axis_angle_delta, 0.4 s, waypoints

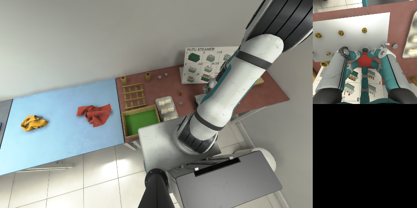R 333 -316 181, 1 0 -100, 87 49 1, 32, tips 0 -24 146, 23 -7 146, 14 19 146, -14 19 146, -23 -7 146. Base. Camera 0 168 936, 41 -11 -90, -27 -96 0

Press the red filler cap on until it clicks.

position: 0.3 0.2 -2.4; rotation: -0.16 0.99 0.00 5.2; gripper: 1.7; thumb: 0.0 2.3 -1.4; index: -3.2 1.1 -2.3; middle: -1.8 -2.8 -2.1; ring: 1.7 -2.7 -2.0; little: 3.1 0.9 -2.0
